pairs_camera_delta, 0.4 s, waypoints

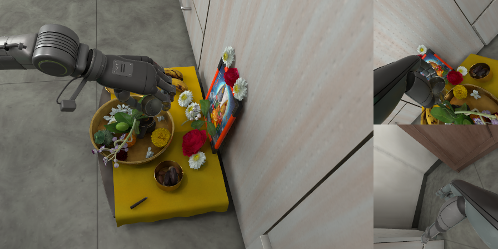R -11 671 101, 93 -13 34, 21 95 -23, 114, tips 18 -13 147, 25 124 148, 5 125 149, -15 125 145, -33 123 122. L -84 -46 729, 22 39 89, -98 9 20, 44, tips 18 -25 148, 25 -88 149, 5 -87 149, -15 -82 145, -32 -84 130. Camera 803, 9 -57 -81

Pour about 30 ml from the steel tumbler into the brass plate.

R: position x=+0 y=+0 z=+0 | L: position x=-3 y=+8 z=+2 rotation rx=+15.2 ry=+6.3 rz=-2.9 grip=-15 thumb thumb_x=+1 thumb_y=-18 thumb_z=-4 index index_x=-1 index_y=+13 index_z=-2 middle middle_x=+0 middle_y=+6 middle_z=-1 little little_x=+0 little_y=+0 little_z=+0
